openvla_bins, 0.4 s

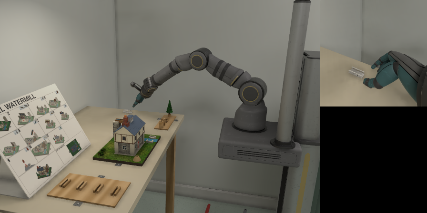R -137 -12 1724, -57 73 39, 27 -28 92, 20, tips 13 16 104, 13 62 105, 5 37 62. Base. Camera 566, 1 -95 -30

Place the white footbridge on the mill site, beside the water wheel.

127 132 136 128 129 130 65 128 128 128 128 128 128 128 128 128 128 128 128
